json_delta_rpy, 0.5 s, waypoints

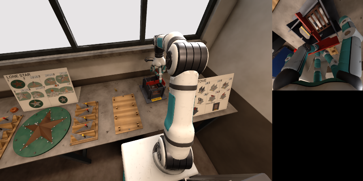R 587 -155 212, -19 -9 -98, 6 -99 8, 0, tips 0 -6 146, 89 -29 145, 6 7 148, -5 7 148, -90 -29 145. Base. Camera 18 168 750, 63 -15 -76, -23 -97 0

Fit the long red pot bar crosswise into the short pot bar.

{"arm": {"position": {"x": 13.2, "y": 38.0, "z": -12.0}, "rotation": {"roll": 0.2, "pitch": 0.0, "yaw": -0.2}, "grip": 0.10, "thumb": {"thumb_x": 1.0, "thumb_y": 24.0, "thumb_z": -17.0}, "index": {"index_x": 0.1, "index_y": -0.1, "index_z": -0.1}, "middle": {"middle_x": -14.0, "middle_y": -17.0, "middle_z": -15.0}, "ring": {"ring_x": 15.5, "ring_y": -21.5, "ring_z": -19.0}, "little": {"little_x": 1.0, "little_y": 1.0, "little_z": 0.0}}, "base": {"forward": -0.1, "left": 0.0, "turn_left": 0.0}}
